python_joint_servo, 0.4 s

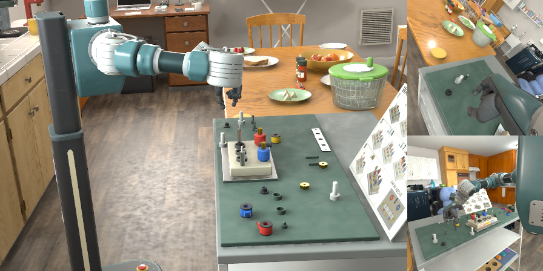R joints 84 42 -96 128 43 -77 83, 468 -29 920, 0 1 -100, 98 17 0, 16, tips 15 25 125, 15 68 125, 7 44 74, -10 40 66, -22 39 59. Torso joints 677. Base. Camera -216 -1800 1548, 29 88 -36, 94 -33 -5
arm.servo_j([1.473, 0.730, -1.683, 2.226, 0.759, -1.348, 1.441])
arm.gripper.move(0.016)
arm.move_thumb(0.015, 0.025, 0.125)
arm.move_index(0.015, 0.068, 0.125)
arm.move_middle(0.007, 0.044, 0.074)
arm.move_ring(-0.010, 0.040, 0.066)
arm.move_little(-0.022, 0.039, 0.059)
torso.move(0.677)
base.move(0.000, 0.000, 0.000)

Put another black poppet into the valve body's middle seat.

arm.servo_j([1.364, 0.531, -1.723, 2.057, 0.638, -1.344, 1.509])
arm.move_middle(0.007, 0.043, 0.074)
arm.move_little(-0.021, 0.039, 0.059)
torso.move(0.676)
